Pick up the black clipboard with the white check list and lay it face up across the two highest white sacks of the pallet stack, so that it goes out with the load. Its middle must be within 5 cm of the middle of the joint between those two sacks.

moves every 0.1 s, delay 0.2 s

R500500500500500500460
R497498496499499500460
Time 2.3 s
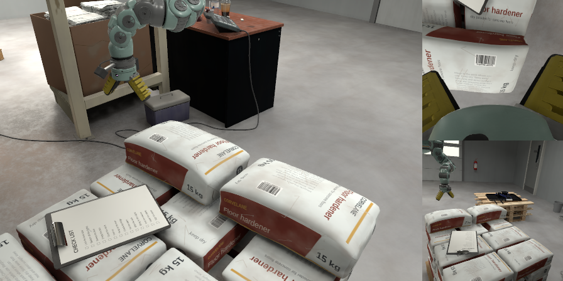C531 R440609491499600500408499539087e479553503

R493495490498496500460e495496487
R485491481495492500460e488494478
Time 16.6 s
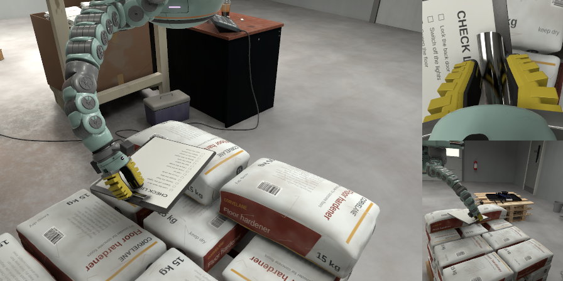C531 R454640421548585478463497407027e424567463

R554500511501480501500e542494483
R553499512501480501500e541496486
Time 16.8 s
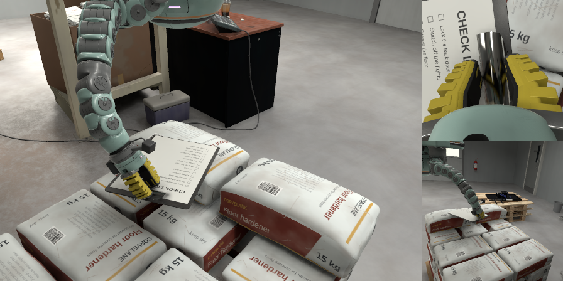C531 R465640422549586485476497403027e433564457

R552499514502480501500
R551500516502481501500
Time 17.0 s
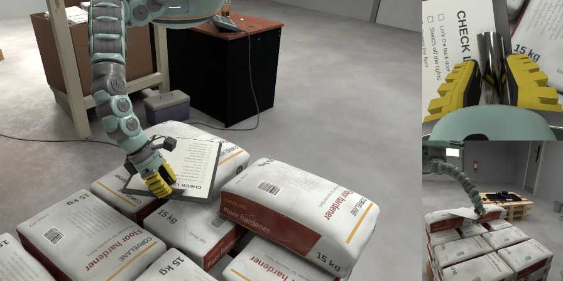C531 R476640424550586492490496401026e441563454

R551500517501481501500
R551499518501481501500
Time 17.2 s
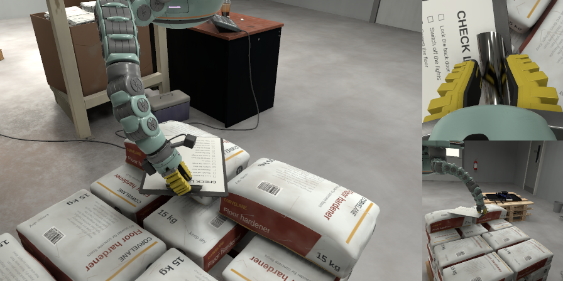C531 R487640427550587500504497400026e450562451

R550499520501481501500
R549499522501481501500
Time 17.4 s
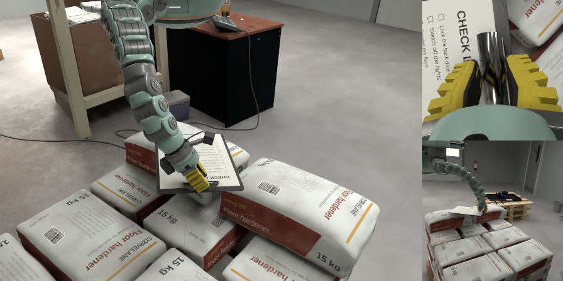C531 R498640430549587506518497402027e458563450

R549500524501480501500
R549500525501481502500
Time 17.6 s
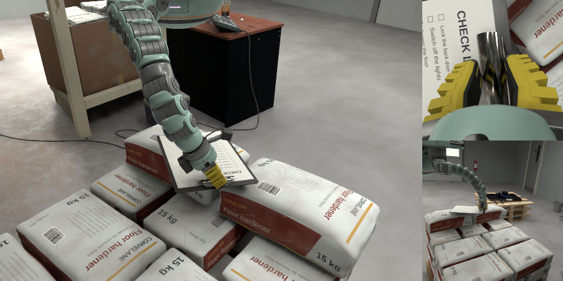C531 R508640434547587513531498405027e466563449

R548500527501481502500
R548500529500481502500
